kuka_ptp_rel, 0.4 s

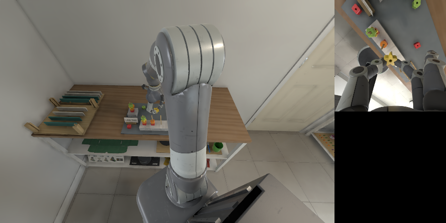R joints 16 10 1 117 -17 61 42, 488 -121 196, 0 -1 -100, 28 -96 1, 16, tips 0 -20 176, 30 102 174, 0 19 178, -30 96 176. Torso joints 702. Base. Head -33 49. Camera 5 114 788, 55 -36 -75, -55 -84 0

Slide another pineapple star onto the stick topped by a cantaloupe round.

PTP_REL {A1 -1.77, A2 -1.71, A3 1.22, A4 1.66, A5 -0.40, A6 -0.30, A7 0.94}
GRIP(0.9)
